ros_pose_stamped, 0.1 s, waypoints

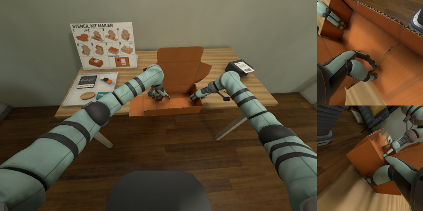R 570 -234 802, 22 1 -98, -8 100 -1, 10, tips 14 37 102, 17 59 105, 4 59 104. L 575 19 812, 13 49 -86, -14 87 48, 50, tips 12 -27 105, 24 -45 102, 4 -133 80. Base. Head 0 46. Camera 149 -1 1336, 58 0 -82, 0 -100 0
right_pose: {position: {x: 0.5699, y: -0.2342, z: 0.8023}, orientation: {x: -0.038, y: 0.993, z: -0.001, w: 0.110}}
right_gripper: {position: 0.0096}
right_thumb: {thumb_x: 0.0143, thumb_y: 0.0370, thumb_z: 0.1023}
right_index: {index_x: 0.0174, index_y: 0.0590, index_z: 0.1048}
right_middle: {middle_x: 0.0038, middle_y: 0.0594, middle_z: 0.1035}
left_pose: {position: {x: 0.5747, y: 0.0188, z: 0.8121}, orientation: {x: -0.053, y: 0.963, z: 0.251, w: 0.080}}
left_gripper: {position: 0.0496}
left_thumb: {thumb_x: 0.0123, thumb_y: -0.0271, thumb_z: 0.1046}
left_index: {index_x: 0.0243, index_y: -0.0451, index_z: 0.1017}
left_middle: {middle_x: 0.0040, middle_y: -0.1334, middle_z: 0.0796}
base: {forward: 0.0000, left: 0.0000, turn_left: 0.000}
head: {pan: -0.001, tilt: 0.803}

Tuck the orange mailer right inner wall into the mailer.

right_pose: {position: {x: 0.5703, y: -0.2309, z: 0.8056}, orientation: {x: -0.040, y: 0.993, z: 0.006, w: 0.111}}
right_gripper: {position: 0.0001}
right_thumb: {thumb_x: 0.0154, thumb_y: 0.0614, thumb_z: 0.0900}
right_index: {index_x: 0.0172, index_y: 0.0461, index_z: 0.1011}
right_middle: {middle_x: 0.0038, middle_y: 0.0519, middle_z: 0.1017}
left_pose: {position: {x: 0.5736, y: 0.0228, z: 0.8041}, orientation: {x: -0.044, y: 0.953, z: 0.291, w: 0.077}}
left_gripper: {position: 0.0340}
left_thumb: {thumb_x: 0.0138, thumb_y: -0.0419, thumb_z: 0.1008}
left_index: {index_x: 0.0149, index_y: -0.0300, index_z: 0.0933}
left_middle: {middle_x: 0.0113, middle_y: -0.1216, middle_z: 0.0924}
base: {forward: -0.0001, left: -0.0001, turn_left: 0.000}
head: {pan: 0.001, tilt: 0.799}
